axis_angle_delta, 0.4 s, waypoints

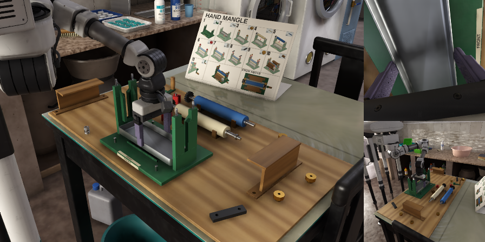R 554 -3 61, 0 0 -100, -100 0 0, 89. Base. Camera 9 -705 609, 59 64 -49, 73 -68 0

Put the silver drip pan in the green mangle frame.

position: -0.1 0.0 -0.2; rotation: -0.70 0.03 0.72 0.7; gripper: 7.9
base: 0.0 0.0 0.0
